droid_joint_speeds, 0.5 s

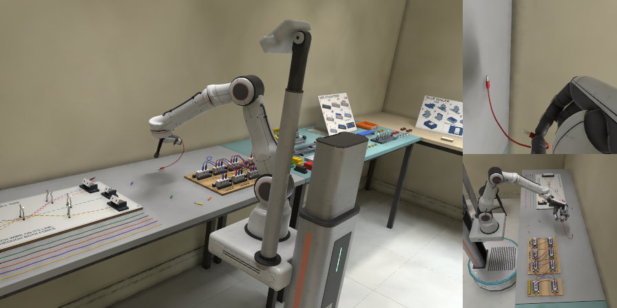R joints -13 19 107 -107 65 29, 697 -98 179, 4 -90 -43, 100 4 0, 0, tips 26 54 155, 26 75 157, 9 64 89, -15 61 79, -32 59 72. Torso joints 414. Base. Camera -766 1263 785, 61 -73 -31, -74 -66 12

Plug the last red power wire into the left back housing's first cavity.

[0.13, 0.02, 0.28, -0.18, 0.35, 0.20, 1.00, 0.000, 0.000, 0.000, 0.000, 0.000, 0.000, 0.000, 0.000, 0.000, 0.000, 0.000, 0.000, 0.000, 0.000, 0.000, 0.000, 0.000, 0.000, 0.000]
